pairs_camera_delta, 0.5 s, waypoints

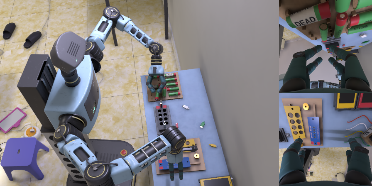R 148 296 1338, 9 60 80, 8 79 -60, 112, tips 19 -66 131, 19 66 131, -19 66 131, -19 -66 131. L 90 -15 1684, 0 100 5, 96 1 -27, 16, tips 19 16 131, 19 -16 131, -19 -16 131, -19 16 131. Base. Camera 1411, -9 -60 -80

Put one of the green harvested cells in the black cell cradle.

R: position x=+0 y=+0 z=+0 thumb thumb_x=+0 thumb_y=+0 thumb_z=+0 index index_x=+0 index_y=+0 index_z=+0 middle middle_x=+0 middle_y=+0 middle_z=+0 ring ring_x=+0 ring_y=+0 ring_z=+0 | L: position x=+2 y=+23 z=+28 rotation rx=+0.0 ry=+0.0 rz=-0.1 grip=+1 thumb thumb_x=+0 thumb_y=+0 thumb_z=+0 index index_x=+0 index_y=+0 index_z=+0 middle middle_x=+0 middle_y=+0 middle_z=+0 ring ring_x=+0 ring_y=+0 ring_z=+0 | base forward=+0 left=+0 turn_left=+0.0
